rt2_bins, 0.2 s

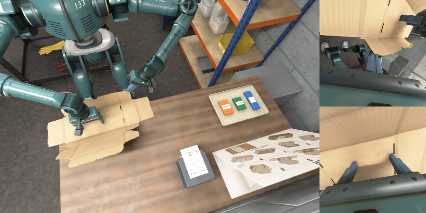R 490 -43 865, 1 0 -100, 4 -100 0, 87. L 370 160 891, 3 -70 -71, 1 -71 70, 0. Base. Camera 849 170 1623, -43 15 -89, 28 96 2

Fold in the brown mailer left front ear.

0 128 128 128 128 128 128 53 150 129 129 127 129 128 255 128 128 128
